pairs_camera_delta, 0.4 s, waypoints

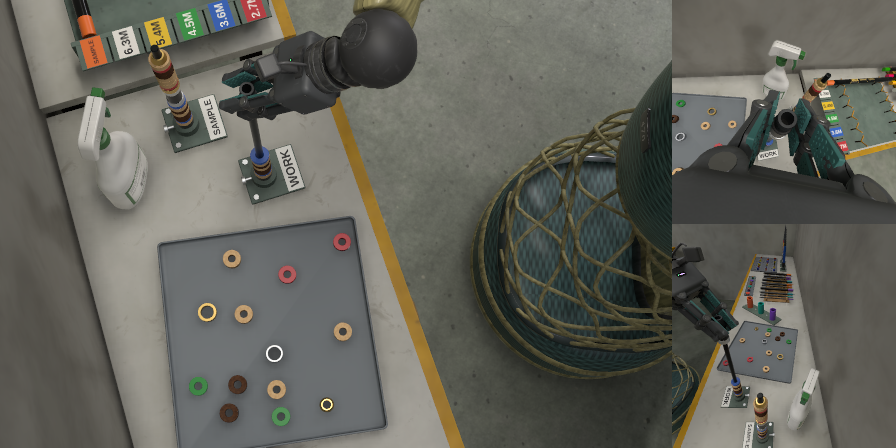R -120 -167 1080, -72 12 68, 8 -97 25, 24. Camera 1371, 2 -24 -97

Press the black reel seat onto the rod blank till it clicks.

position x=-3 y=+33 z=+136 grip=-24
